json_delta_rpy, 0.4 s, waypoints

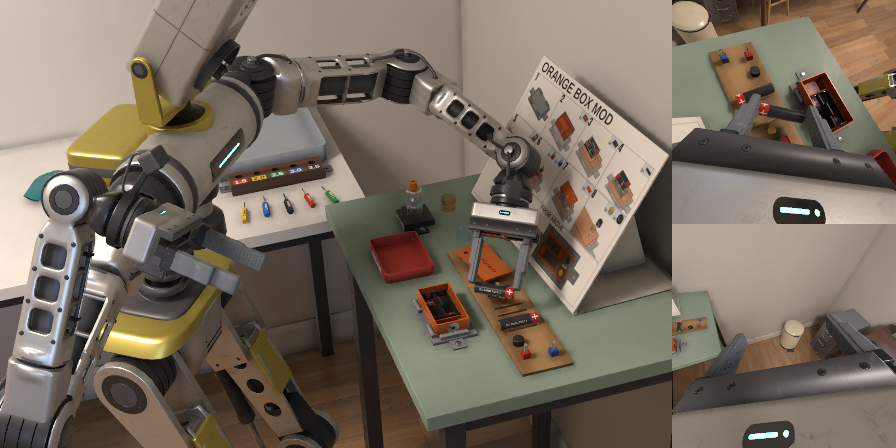R 309 -381 1251, 93 3 -37, 18 -90 39, 110. L 491 127 905, -4 -73 -68, -100 6 0, 64. Base. Camera 772 -1229 1910, -32 78 -54, 94 32 -9

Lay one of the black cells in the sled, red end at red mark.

{"right": {"position": {"x": 0.1, "y": 0.0, "z": 0.0}}, "left": {"position": {"x": -26.9, "y": -2.9, "z": 7.8}, "rotation": {"roll": -0.1, "pitch": 0.0, "yaw": -29.5}, "grip": 0.49}, "base": {"forward": 0.1, "left": 0.0, "turn_left": 0.0}}
